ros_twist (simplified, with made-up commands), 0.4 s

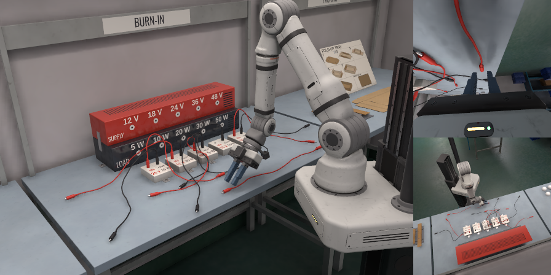R 366 -165 39, 58 39 -72, -56 83 0, 23. Base. Camera 547 1020 708, -8 -92 -39, -99 10 -4

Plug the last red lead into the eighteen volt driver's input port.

twist: {linear: {x: 0.032, y: 0.020, z: -0.050}, angular: {x: 0.00, y: 0.00, z: 0.00}}
gripper: {position: 0.023}
cmd_vel: {linear: {x: 0.000, y: 0.000}, angular: {z: 0.000}}
